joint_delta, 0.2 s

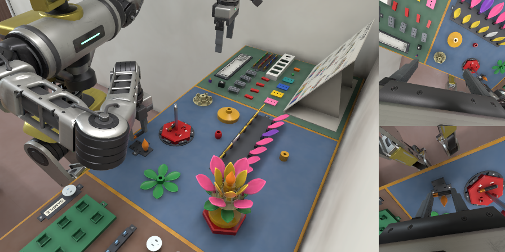R joints 84 13 -102 131 -104 85 -41, 224 -15 62, 2 -1 -100, 34 94 0, 44. L joints -22 129 27 109 -56 79 -147, 388 308 260, 0 0 -100, 0 -100 0, 110. Torso joints 391. Base. Camera 607 -522 633, -28 69 -66, 92 39 1

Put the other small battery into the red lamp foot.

R528495557438558549661496
